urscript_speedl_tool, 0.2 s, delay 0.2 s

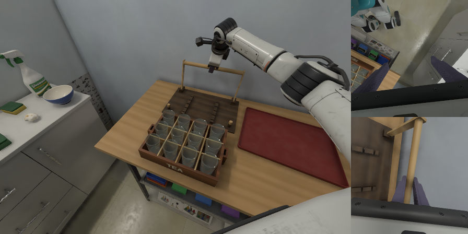R 191 341 690, 8 80 59, 31 -58 75, 19. L -394 200 77, 0 100 0, -96 0 -30, 128. Base. Head -17 46. Camera 522, 0 72 70, 100 0 0

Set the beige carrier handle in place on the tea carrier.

speedl(in_tool([0.010, 0.049, -0.063, 0.00, 0.00, 0.00]), a=5) # right
rq_move(230) # right
speedl(in_tool([0.000, 0.000, 0.000, 0.00, 0.00, 0.00]), a=5) # left
rq_move(0) # left
set_base([0.000, 0.000, 0.00])
set_head([0.00, 0.00])
